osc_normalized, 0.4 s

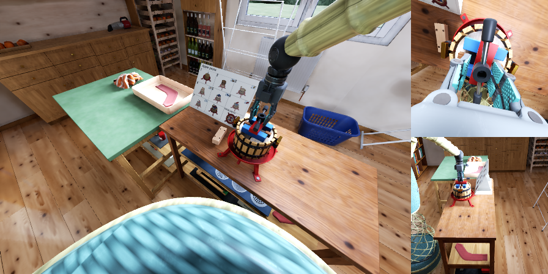R 614 45 1013, 0 0 -100, -19 -98 0, 46. Camera 120 38 1375, 59 32 -74, 47 -88 0

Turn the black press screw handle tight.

[-0.003, -0.005, 0.039, 0.000, 0.000, -0.001, 0.17]
